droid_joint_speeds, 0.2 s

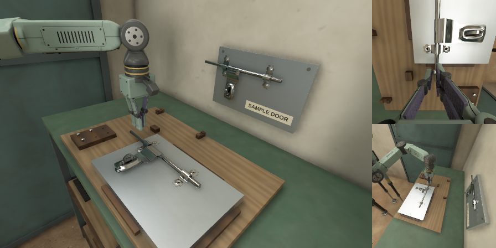R joints -79 107 82 104 71 93 59, 658 200 105, 0 0 -100, -100 -8 0, 8. Torso joints 591. Camera 423 -295 406, 56 66 -49, 78 -62 6

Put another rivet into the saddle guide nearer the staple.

[0.38, 0.01, 0.09, -0.02, 0.01, -0.08, -0.34, 1.00, 0.000]
